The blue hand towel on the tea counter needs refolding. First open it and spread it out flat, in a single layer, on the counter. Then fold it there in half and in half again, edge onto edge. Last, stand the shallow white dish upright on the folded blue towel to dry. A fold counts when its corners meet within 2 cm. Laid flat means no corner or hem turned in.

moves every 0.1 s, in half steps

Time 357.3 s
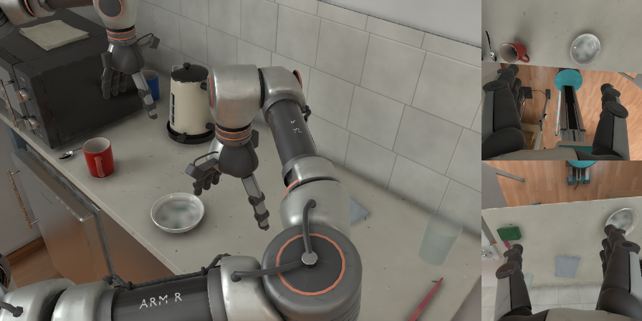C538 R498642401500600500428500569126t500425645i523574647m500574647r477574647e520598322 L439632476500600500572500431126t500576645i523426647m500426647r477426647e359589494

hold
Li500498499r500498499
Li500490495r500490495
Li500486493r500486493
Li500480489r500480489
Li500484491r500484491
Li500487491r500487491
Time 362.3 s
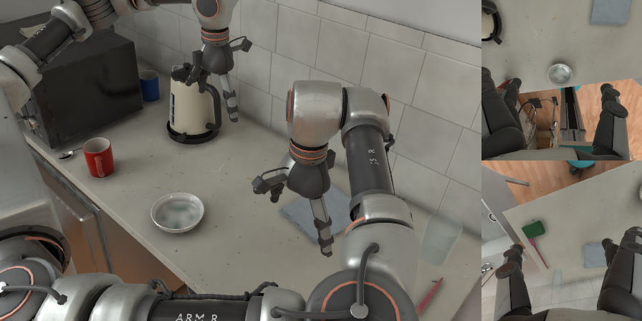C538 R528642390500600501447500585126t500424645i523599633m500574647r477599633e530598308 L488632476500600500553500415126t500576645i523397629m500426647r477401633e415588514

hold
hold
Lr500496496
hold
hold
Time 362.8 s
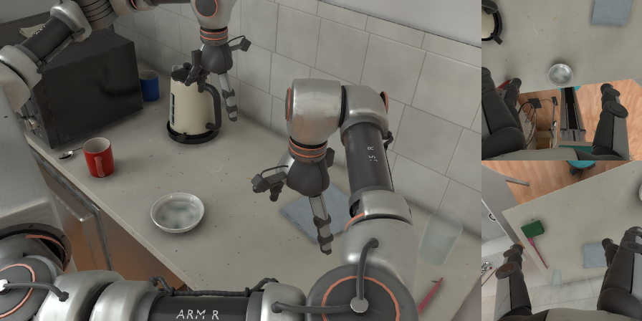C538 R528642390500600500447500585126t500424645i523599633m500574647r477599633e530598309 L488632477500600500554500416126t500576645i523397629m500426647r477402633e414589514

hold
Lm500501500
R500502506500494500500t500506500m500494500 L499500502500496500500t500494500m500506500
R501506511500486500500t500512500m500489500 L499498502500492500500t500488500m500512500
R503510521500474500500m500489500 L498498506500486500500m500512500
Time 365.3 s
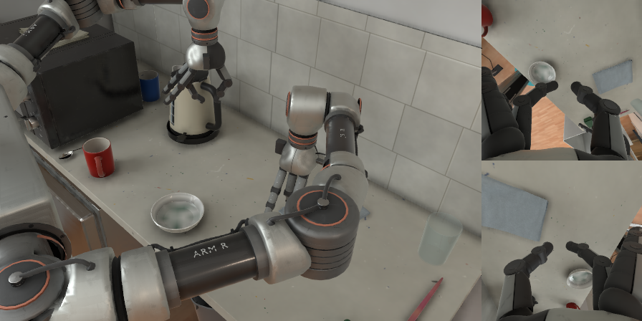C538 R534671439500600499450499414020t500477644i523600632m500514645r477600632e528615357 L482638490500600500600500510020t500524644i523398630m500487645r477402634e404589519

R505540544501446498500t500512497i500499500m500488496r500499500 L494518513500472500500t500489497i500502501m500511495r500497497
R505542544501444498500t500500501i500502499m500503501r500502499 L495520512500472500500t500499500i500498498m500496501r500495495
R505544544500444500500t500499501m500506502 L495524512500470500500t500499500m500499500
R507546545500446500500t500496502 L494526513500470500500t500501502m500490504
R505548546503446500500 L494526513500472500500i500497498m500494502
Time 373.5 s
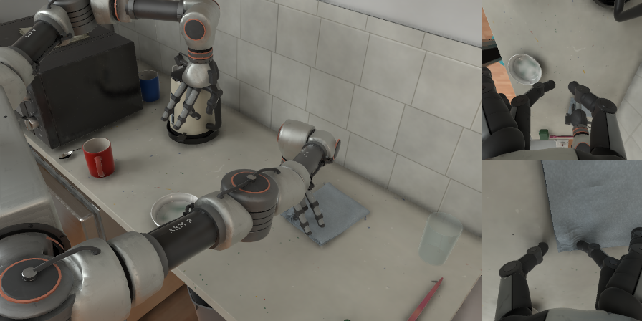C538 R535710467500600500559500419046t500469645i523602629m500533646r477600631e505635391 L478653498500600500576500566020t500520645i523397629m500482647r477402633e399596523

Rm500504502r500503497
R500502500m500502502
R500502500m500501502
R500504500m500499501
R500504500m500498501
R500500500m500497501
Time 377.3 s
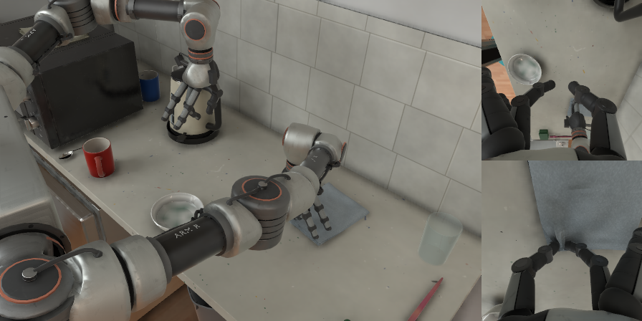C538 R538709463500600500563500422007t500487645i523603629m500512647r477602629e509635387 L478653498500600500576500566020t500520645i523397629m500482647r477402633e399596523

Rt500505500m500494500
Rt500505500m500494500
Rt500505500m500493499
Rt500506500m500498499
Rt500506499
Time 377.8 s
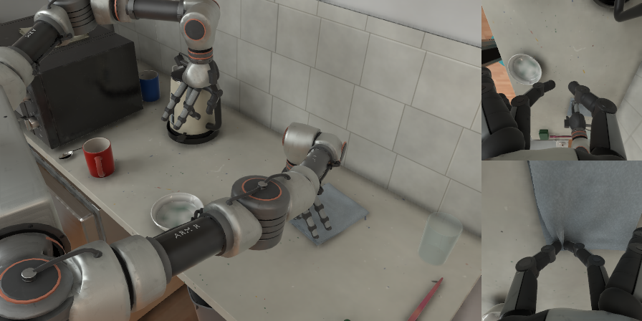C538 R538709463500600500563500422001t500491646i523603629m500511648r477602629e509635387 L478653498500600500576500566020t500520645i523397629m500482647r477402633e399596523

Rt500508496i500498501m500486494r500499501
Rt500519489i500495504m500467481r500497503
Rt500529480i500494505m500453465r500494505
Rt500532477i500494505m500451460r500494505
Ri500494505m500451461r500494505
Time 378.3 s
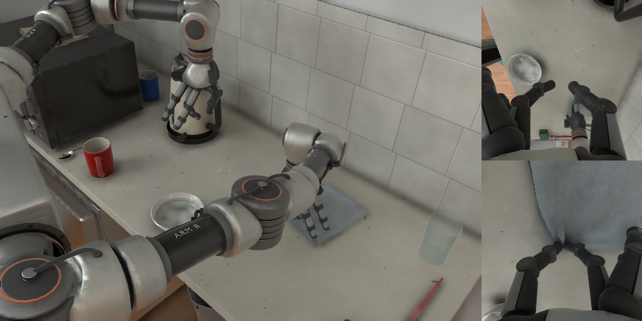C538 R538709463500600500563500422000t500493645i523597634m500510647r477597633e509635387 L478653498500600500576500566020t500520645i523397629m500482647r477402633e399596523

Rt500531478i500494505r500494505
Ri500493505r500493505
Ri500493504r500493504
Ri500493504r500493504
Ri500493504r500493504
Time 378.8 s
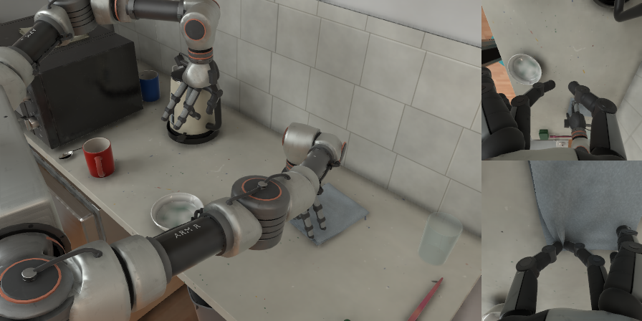C538 R538709463500600500563500422000t500493645i523587640m500510647r477588640e509635387 L478653498500600500576500566020t500520645i523397629m500482647r477402633e399596523

Ri500493504r500493504
R502502501i500493504r500493504
R503496500r500493503
R504488501i500496502
R507478501
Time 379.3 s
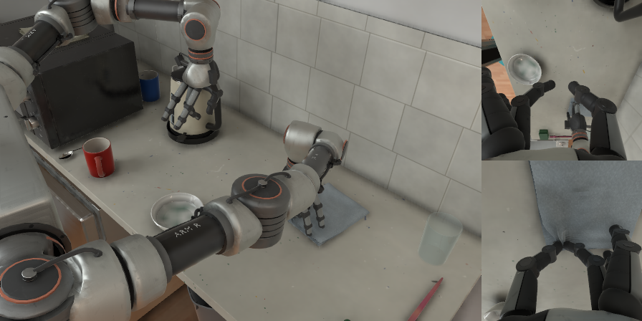C538 R538707463500600500563500422000t500493645i523579645m500510647r477578645e509634387 L478653498500600500576500566020t500520645i523397629m500482647r477402633e399596523

R507474501
R507476501
R504480501i500499500
R502490501
hold
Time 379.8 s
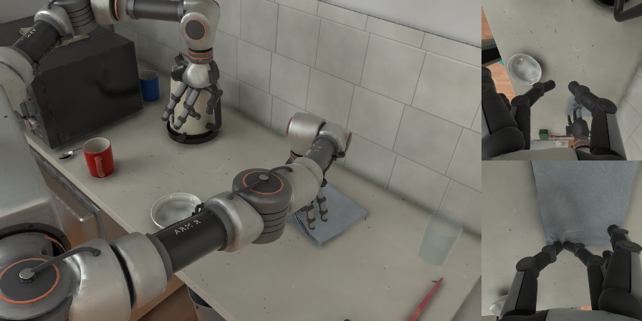C538 R540702463500600500563500422000t500493645i523577645m500510647r477578645e510631387 L478653498500600500576500566020t500520645i523397629m500482647r477402633e399596523

R500500500
hold
L500500500500498500500t500503500m500497500
R503498500 L501500498500492500500
R507496498503500500500 L504502498500484500500e503492497
R512490495507500501500 L507504495500472500500
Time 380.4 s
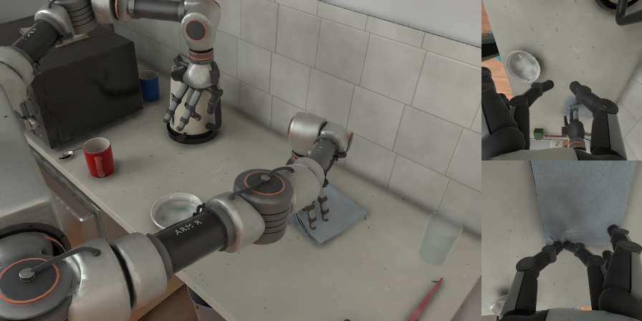C538 R541702463500600501563501422000t500493645i523578645m500510647r477578645e510631386 L479653498500600500569500572025t500522645i523397629m500479647r477402633e399595523

R519486490509500502500 L511506493500460500500
R524482487510500501500 L516510490500450500500
R527480486512500502500 L520514488500444500500
R532478487514500502500 L526518485500442500500
R533478489514500502500 L531522479500440500500
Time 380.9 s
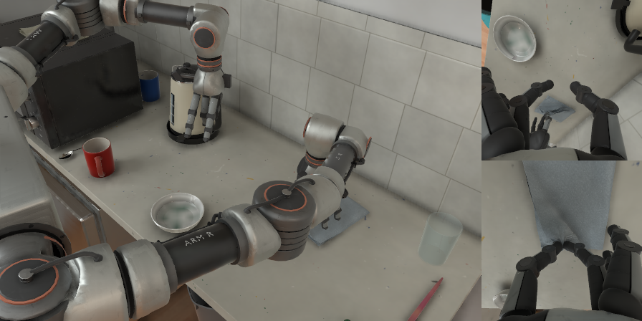C538 R547697460499599511563509423000t500493645i523578645m500510647r477578645e518630377 L483657495500600500530500595026t500523645i523397629m500479647r477402633e405595521

R537478487514500502500 L539526473500440500500
R540480487516500503500 L546530470500440500500
R543486484514500502500 L554536467500440500500e556504471
R541490482514500502500 L559540464500442500500
R540492484514500502500 L565542460501446498500
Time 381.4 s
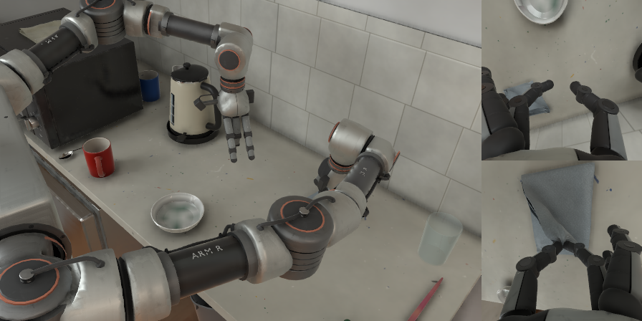C538 R558692456497597525563521425000t500493645i523578645m500510647r477578645e523630368 L497666486499600500473500596026t500523645i523397629m500479647r477402633e420597513

R538498482514500502500 L567546457501452498500
R534502484514500502500 L569548456498462499500
R530504486513500500500 L570546454500470497500
R526504488511500499500 L569548456501478498500
R520504488510500501500 L567550457501486498500
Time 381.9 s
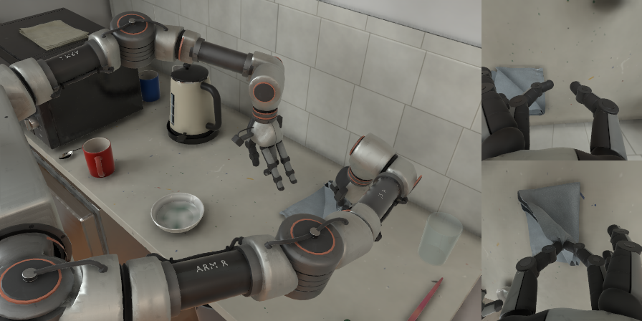C538 R568692452496593537563531429000t500493645i523578645m500510647r477578645e526633361 L518680473499600500440500580026t500523645i523397629m500479647r477402633e439605499

R514504493507500501500 L562552461500490497500
R509504495504500501500 L555552465500494497500
L549552470
L544552472501500498500
L539546475
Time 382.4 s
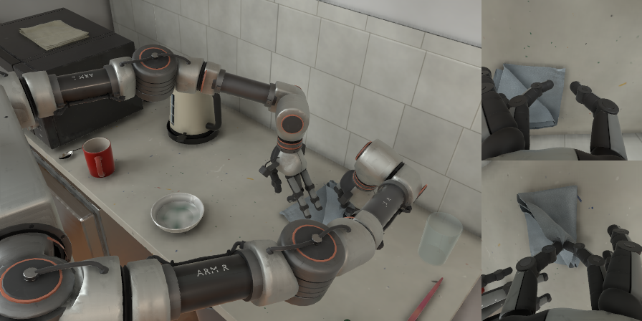C538 R569693451495592540562534430000t500493645i523578645m500510647r477578645e526634359 L532695464499600500436500577026t500523645i523397629m500479647r477402633e452618482

L535540480
L524528487
L513518490
L507508495
hold
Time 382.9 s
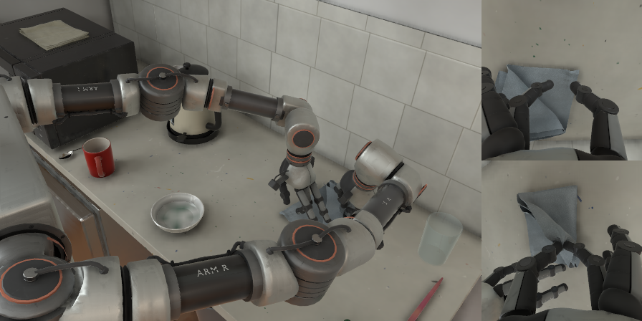C538 R569693451495592540562534430000t500493645i523578645m500510647r477578645e526634359 L537700461500600500437500577026t500523645i523397629m500479647r477402633e457625472

hold
hold
L499508504
L496518505
L496526505
L495532506
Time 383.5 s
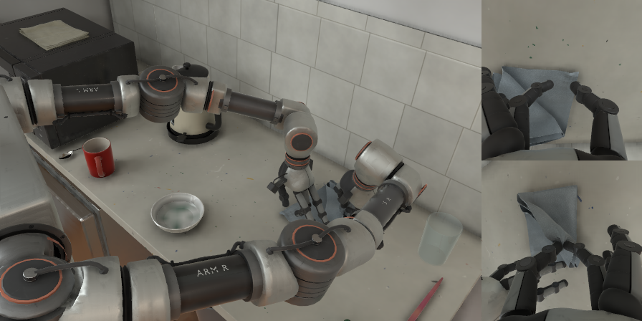C538 R569693451495592540562534430000t500493645i523578645m500510647r477578645e526634359 L537704461500600500437500577026t500523645i523397629m500479647r477402633e456627472

L495534506
L495532503
L497522500
L500510500
L500506500
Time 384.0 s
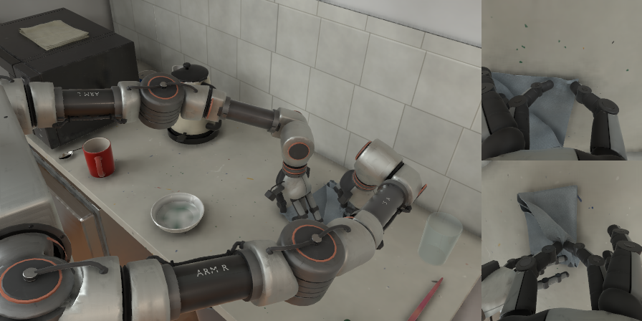C538 R569692451495592540562534430000t500493645i523578645m500510647r477578645e526634359 L536710462500600500437500577026t500523645i523397629m500479646r477402633e456631472

hold
Lt500497500m500502500
Lt500495500m500504500
hold
Lt500495500m500504500
Lt500495500m500504500
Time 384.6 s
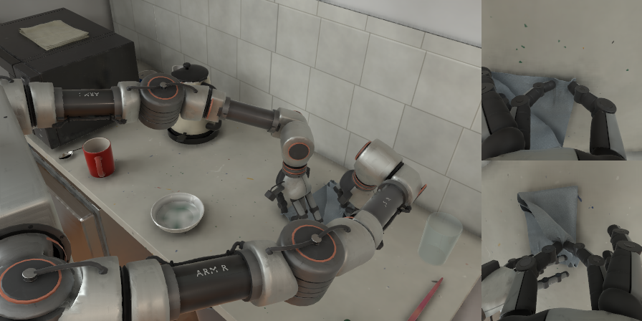C538 R569693451495592540562534430000t500493645i523578645m500510647r477578645e526634359 L536710462500600500437500577018t500518645i523397629m500483646r477402633e456631472

Lm500504500
Lt500496500m500504500
Lt500496500m500504500
Lt500496500m500504500
Lt500496500m500504500
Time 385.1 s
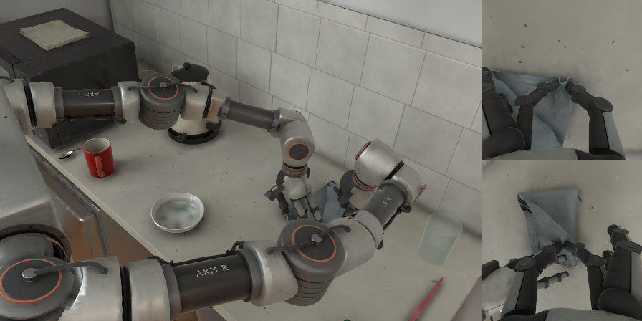C538 R569693451495592540562534430000t500493645i523578645m500510647r477578645e526634359 L536710462500600500437500578007t500513644i523397629m500488646r477402633e456631472

Lt500496500m500504500
Lt500496501m500504501
Lm500504501
Lt500496500m500504500
Lt500495500m500506500
Lt500496500
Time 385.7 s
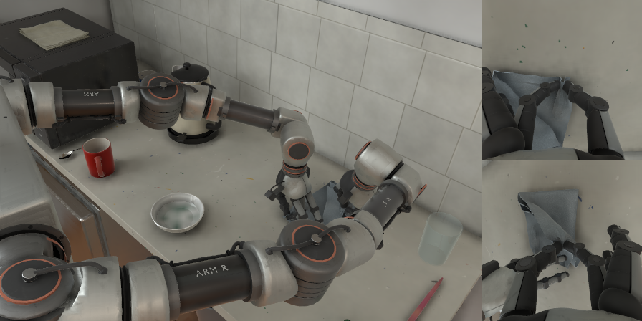C538 R569692451495592540562534430000t500493645i523578645m500510647r477578645e526634359 L536710462500600500437500577000t500510645i523397629m500492647r477402633e456631472

Lt500487494i500503502m500519490r500497497
Lt500475485i500506505m500537475r500499500
Lt500465476i500506505m500547460r500503502
Lt500466477i500506505m500547461r500505504
Li500506505r500506505
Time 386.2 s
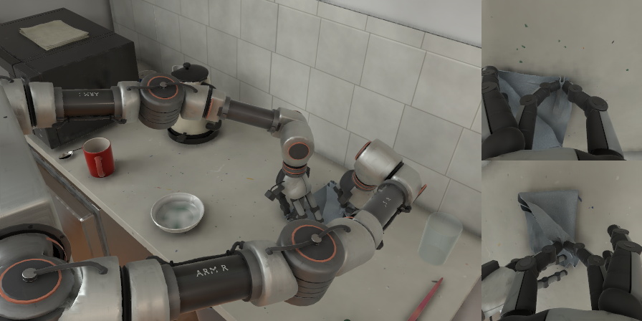C538 R569693451495592540562534430000t500493645i523578645m500510647r477578645e526634359 L536710462500600500437500577000t500508645i523404634m500492647r477405636e456631472

Li500507505r500507505
Li500507504
Li500507504
Li500507504r500504502
Li500507504r500504502
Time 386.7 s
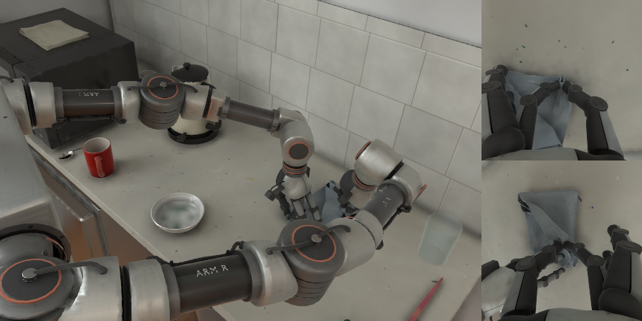C538 R569692451495592540562534430000t500493645i523578645m500510647r477578645e526634359 L536710462500600500437500577000t500508645i523414641m500492647r477413641e456631472

Li500507504r500504502
Li500507503r500505502
L500506500i500505503r500505502
L500500500r500505502
L501492498r500504502
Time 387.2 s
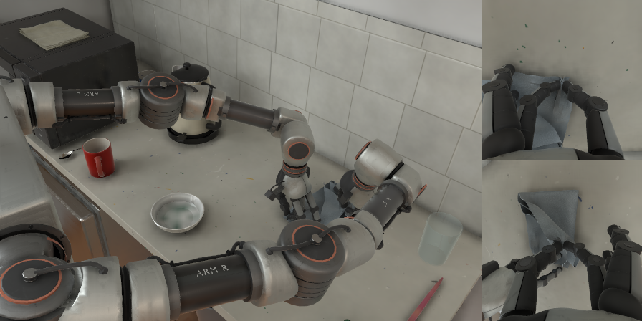C538 R569693451495592540562534430000t500493645i523578645m500510647r477578645e526634359 L536710462500600500437500578000t500508645i523421645m500492647r477420644e456630472

L503478500
L503466500
L504460498
L506462500
L504472501r500501500
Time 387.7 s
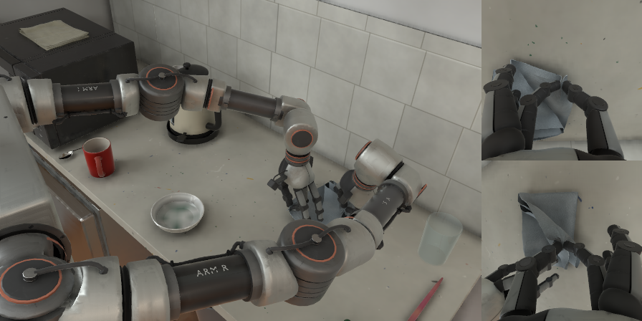C538 R569693451495592540562534430000t500493645i523578645m500510647r477578645e526634359 L537700462500600500437500578000t500508645i523422645m500492647r477422645e456625473

L503484500
L500492500
hold
hold
hold
R503504497 L500494500
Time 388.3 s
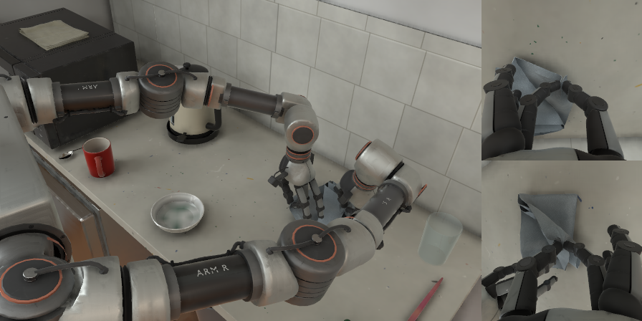C538 R569693451495592540562534430000t500493645i523578645m500510647r477578645e526634359 L537699462500600500437500578000t500508645i523422645m500492647r477423645e456624473

R505510491 L499482502
R509516484 L496468502
R512522479 L493456499
R513526475 L493446499
R515526473m500452462 L493440499
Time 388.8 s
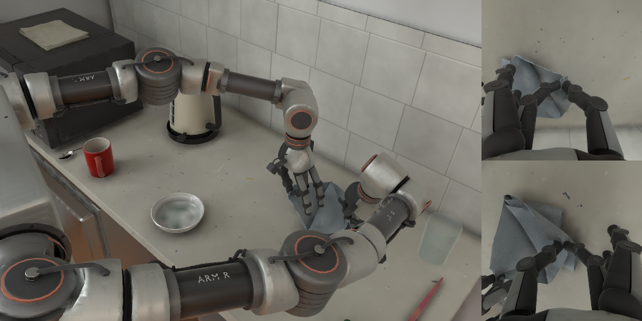C538 R572698447495592540562534430000t500493645i523578645m500510647r477578645e526637356 L536689462500600500437500578000t500508645i523422645m500492647r477423645e455617477

R512520479t500520486i500507497m500464475r500506497 L493440499
R507514488t500498496i500516491m500492493r500514493 L493444496
R502508494t500482500m500514499r500519489 L493448496
Rt500480501i500516490m500519500 L494450498
R500498494500502500500t500479502i500512491m500522502r500513490 L493448496
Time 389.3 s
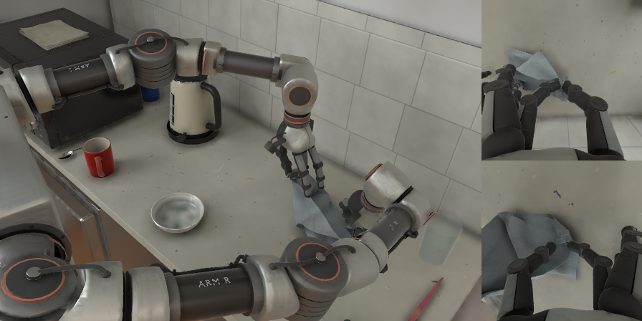C538 R574701443495592540562534429024t500478645i523595635m500520646r477595635e527639354 L534672461500600500437500578000t500508645i523422645m500492647r477423645e453608480

R499492489500504503500t500496501i500510492m500504501 L491444495
R494480476499508507500t500497500m500502500r500506495 L490436494503500497500
R488468461498512509500t500498500m500502500 L484426494505500497500
R485456446497518513500t500496500i500501499m500504500 L480416493507500495500e479434509
R482448438497522519500 L479410490508500494500e475432508
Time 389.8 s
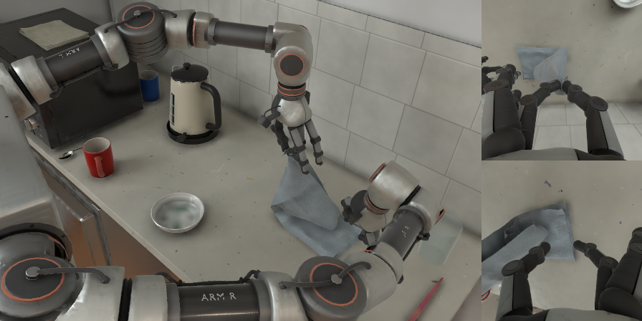C538 R571693433493592539550538422038t500472645i523602629m500527647r477603629e530636342 L530651460504600504437499578000t500508645i523422645m500492647r477423645e449594482

R479444438495528522500 L481410492508500494500
R478444442491534526500 L482414493508500494500
R477448452490540528500 L482418493506500492500
R477450459488546529500 L483422496506500492500
R476452464486550532500 L483428496507500495500
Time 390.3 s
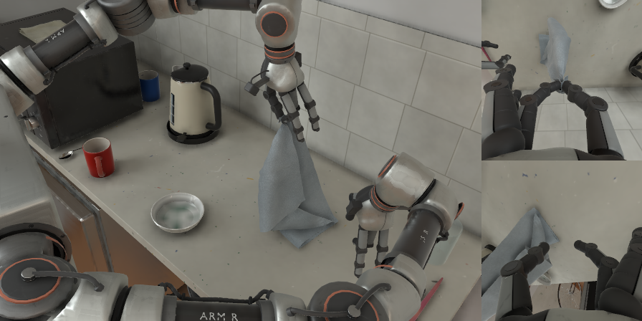C538 R564678419484592536507537407040t500470645i523602629m500528647r477603629e533629327 L525628458512599512437498577000t500508645i523422645m500492647r477423645e442579483

R476454469486550532500 L485434493507500495500
R478460479486550532500 L487440494507500495500
R476466488484550531500e502476494 L488446495505500497500
R478470498483548533500 L490452497504500495500
R479474503483546533500 L490458497504500495500
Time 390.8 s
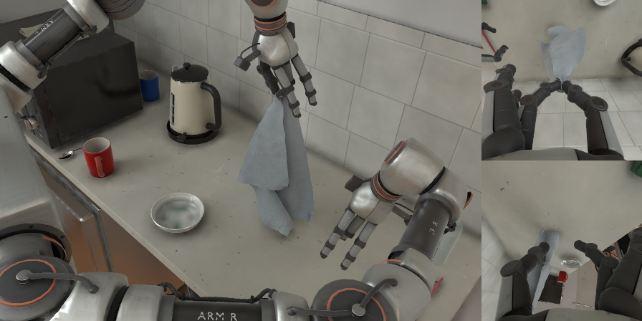C538 R558669415474591533458520412040t500470645i523602629m500528647r477603629e533624323 L521614457516597516437497577000t500508645i523422645m500492647r477423645e437570481

R481478505485542527500 L490466497
R485484503486536522500 L493470496501500498500
R490488502490526518500 L494478498
R493492502495516512500 L496486499503500500500
R496496502498508506500
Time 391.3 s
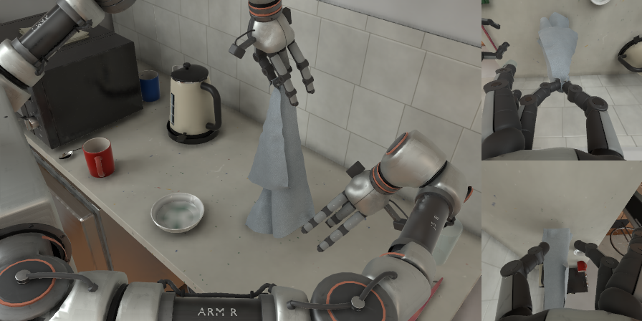C538 R554664416466588532431500427040t500470645i523602629m500528647r477603629e534622325 L519606456518597518437497577000t500508645i523422645m500492647r477423645e435566480

hold
hold
hold
hold
hold
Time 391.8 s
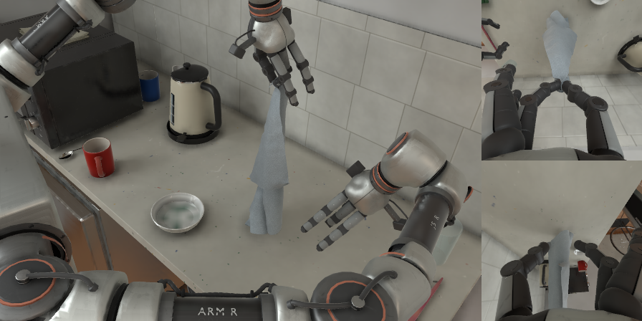C538 R554664416466588532430499428040t500470645i523602629m500528647r477603629e534622325 L519606456517597519437496577000t500508645i523422645m500492647r477423645e435566480

hold
hold
hold
hold
hold
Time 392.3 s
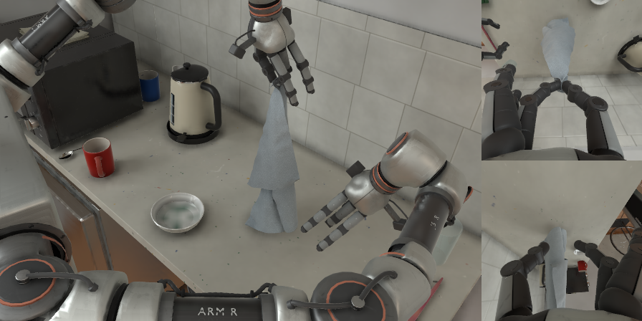C538 R554664416466588532430500428040t500470645i523602629m500528647r477603629e534622325 L519606456517597519437496577000t500508645i523422645m500492647r477423645e435566480

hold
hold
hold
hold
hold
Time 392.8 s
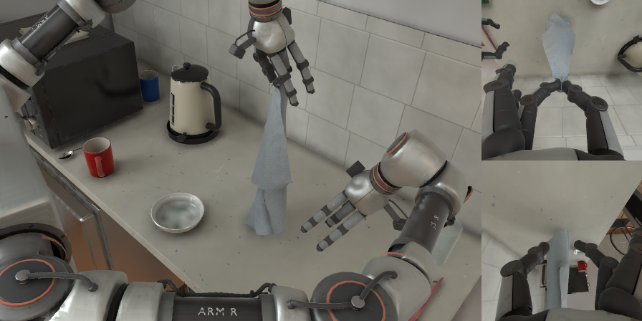C538 R554664416466588532431500428040t500470645i523602629m500528647r477603629e534622325 L519606456517597519437496577000t500508645i523422645m500492647r477423645e435566480

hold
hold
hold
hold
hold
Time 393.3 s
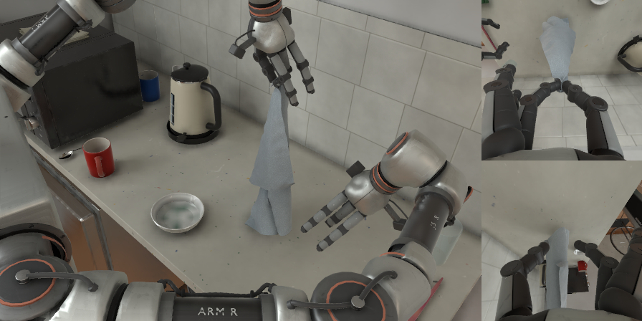C538 R554664416466588532431500428040t500470645i523602629m500528647r477603629e534622325 L519606456517597519437496577000t500508645i523422645m500492647r477423645e435566480

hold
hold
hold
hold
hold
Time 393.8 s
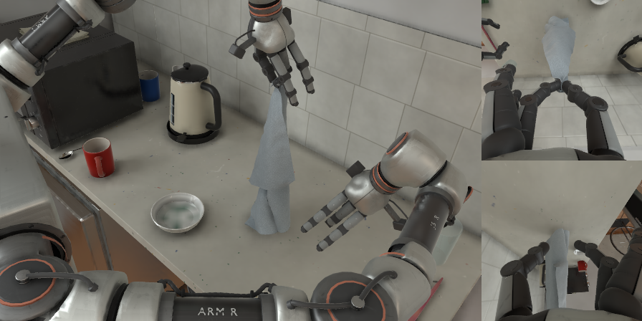C538 R554664416466588532431500428040t500470645i523602629m500528647r477603629e534622325 L519606456517597519437496577000t500508645i523422645m500492647r477423645e435566480

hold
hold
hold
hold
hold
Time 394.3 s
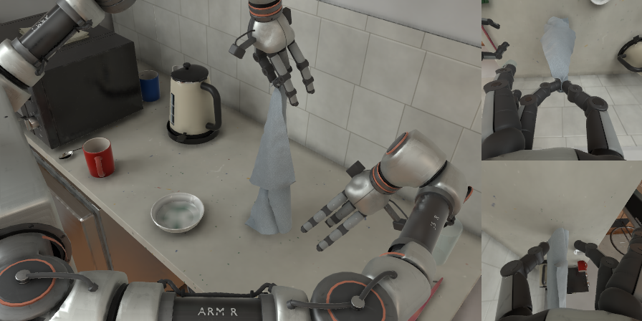C538 R554664416466588532431500428040t500470645i523602629m500528647r477603629e534622325 L519606456517597519437496577000t500508645i523422645m500492647r477423645e435566480

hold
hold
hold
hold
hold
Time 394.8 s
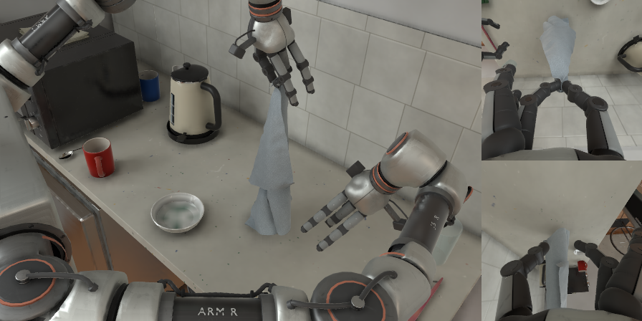C538 R554664416466588532431500428040t500470645i523602629m500528647r477603629e534622325 L519606456517597519437496577000t500508645i523422645m500492647r477423645e435566480

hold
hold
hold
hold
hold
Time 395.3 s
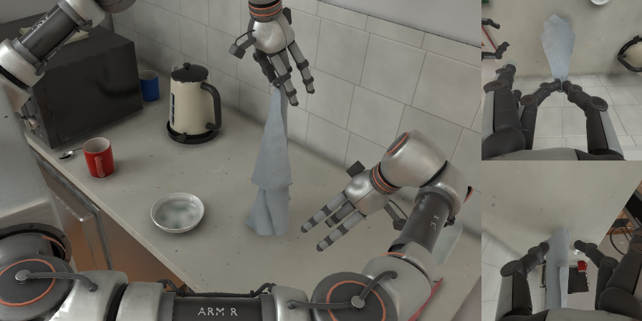C538 R554664416466588532431500428040t500470645i523602629m500528647r477603629e534622325 L519606456517597519437496577000t500508645i523422645m500492647r477423645e435566480

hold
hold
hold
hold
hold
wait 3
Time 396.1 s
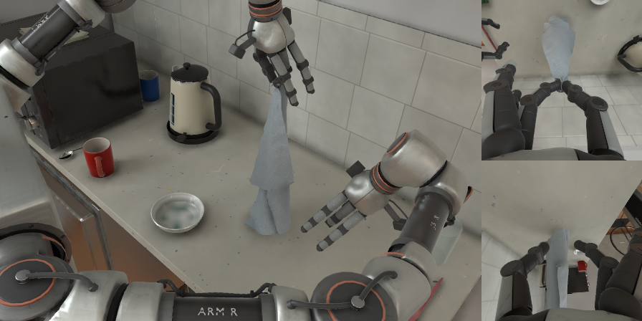C538 R554664416466588532431500428040t500470645i523602629m500528647r477603629e534622325 L519606456517597519437496577000t500508645i523422645m500492647r477423645e435566480

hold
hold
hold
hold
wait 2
R499500502502500501500 L500498500500504500500
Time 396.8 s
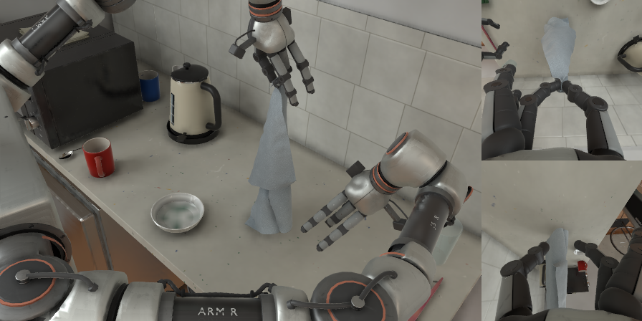C538 R554664416466588532431500428040t500470645i523602629m500528647r477603629e534622325 L519606456518597519437496578000t500508645i523422645m500492647r477423645e435566480

R495500503505500504500 L502498501500510500500
R490500502509500508500 L502498504498520499500
R486500504511500512500 L502498504500528500500
R485498506514500514500 L500498506500534500500
R482498506517500517500 L502498507500538500500
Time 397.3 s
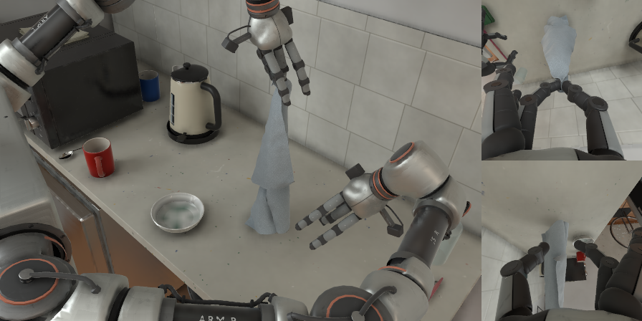C538 R551664417457581541431500428040t500470645i523602629m500528647r477603629e533626323 L520606457522597513458497591000t500508645i523422645m500492647r477423645e434567483

R481498507517500517500 L502496507500540500500
R479500509517500517500 L503498505500540500500
R478500510517500517500 L503498505500540500500
R478500510516500519500 L502498507500540500500
R480500512516500519500 L502498507500542500500
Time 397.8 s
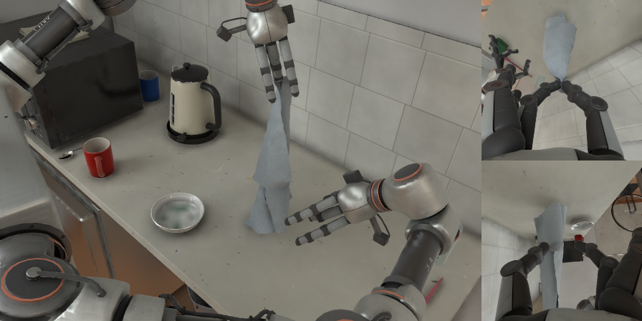C538 R544663420445565553430499428040t500470645i523602629m500528647r477603629e532634320 L521605459525597504496497600000t500508645i523422645m500492647r477423645e433570488

R478500513517500517500 L502500507500542500500
R478500513516500516500 L502500507498536499500
R483500511512500513500 L502498504498530499500
R488500508511500509500 L500498503500522500500
R492500504508500506500 L500498503500514500500
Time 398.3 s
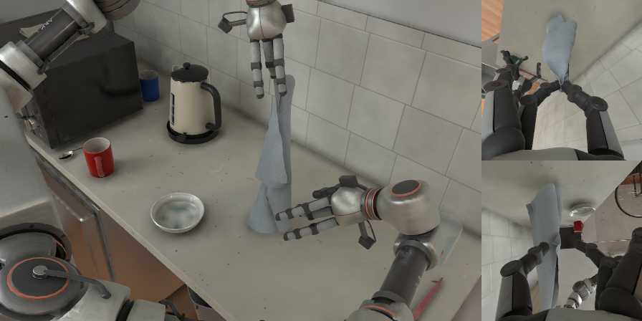C538 R540663423438551560431500428040t500470645i523602629m500528647r477603629e530641319 L521605460526597496525497597000t500508645i523422645m500493647r477423645e432574491

hold
hold
hold
hold
hold
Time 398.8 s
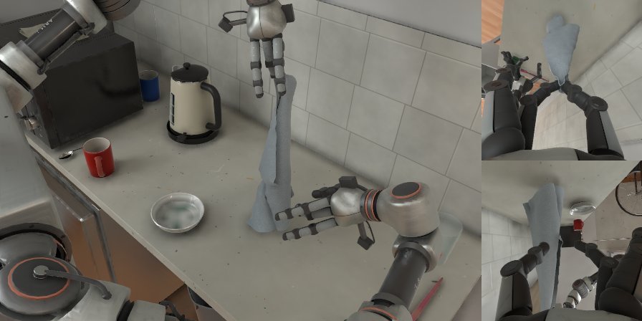C538 R539662423438550560430500428040t500470645i523602629m500528647r477603629e530642319 L521605460526597496527497596000t500508645i523422645m500492647r477423645e432574492

hold
hold
hold
hold
hold
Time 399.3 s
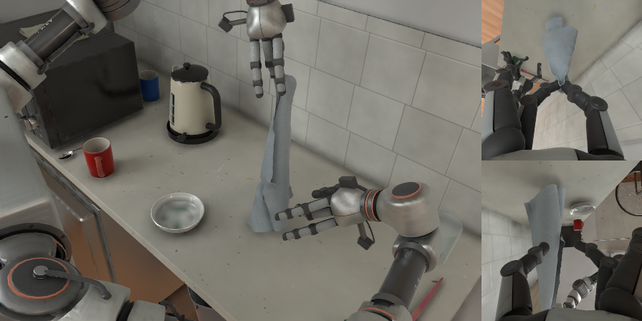C538 R539662423438550560430500428040t500470645i523602629m500528647r477603629e530642319 L521605460526597496527497596000t500508645i523422645m500492647r477423645e432574492

hold
hold
hold
hold
hold
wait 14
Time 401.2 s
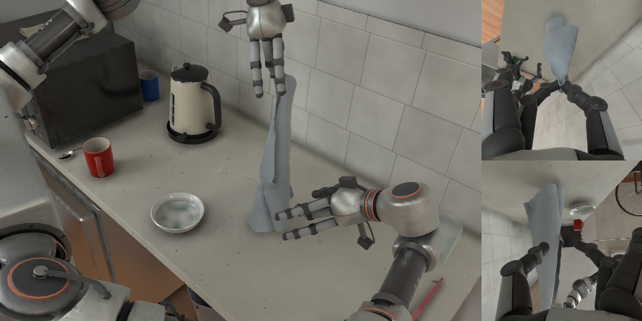C538 R539662423438550560430500428040t500470645i523602629m500528647r477603629e530642319 L521605460526597496527497596000t500508645i523422645m500492647r477423645e432574492

hold
hold
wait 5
R495500506t500503500m500497500
R487502512t500504499m500495499r500499501
R476504522t500515496i500496503m500479494r500496504
